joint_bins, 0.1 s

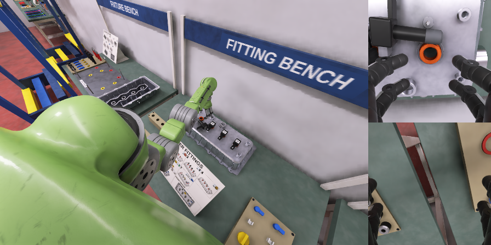R joints 78 -53 95 69 125 142 -18, 147 -494 167, 0 0 -100, 42 91 0, 126, tips 18 -74 147, 18 74 147, -18 74 147, -18 -74 147. L joints 10 34 42 14 36 -110 -78, 646 300 122, 0 0 -100, 22 98 0, 54, tips 18 35 147, 18 -35 147, -18 -35 147, -18 35 147. Torso joints 839. Base. Head 38 53. Camera 92 45 803, 47 37 -80, 61 -79 0

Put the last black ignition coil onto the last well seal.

128 128 128 128 128 128 128 255 128 128 128 128 128 128 128 128 128 128 128 128 128 123 132 132 131 124 110 132 128 128 128 128 128 128 128 128 128 128 128 128 128 128 128 128 128 128
